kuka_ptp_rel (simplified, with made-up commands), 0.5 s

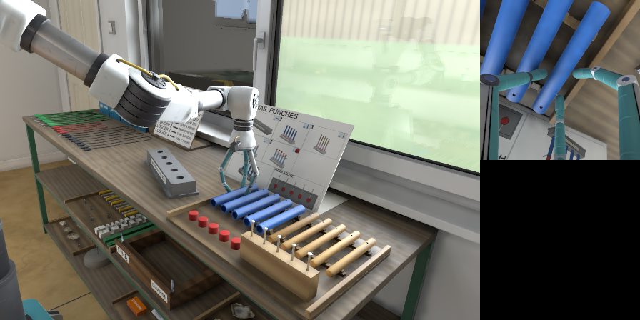R joints 46 39 -49 68 56 -85 -65, 628 -408 38, 0 0 -100, 12 99 0, 47, tips 0 -30 199, 26 15 199, -26 15 199. Torso joints 474. Base. Camera -167 -1047 509, 73 59 -34, 64 -77 4

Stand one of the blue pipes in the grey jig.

GRIP(38.9)
SET_thumb({thumb_x 0.0, thumb_y 1.8, thumb_z -0.2})
SET_index({index_x -1.6, index_y -1.7, index_z -0.6})
SET_middle({middle_x 1.6, middle_y -1.7, middle_z -0.6})
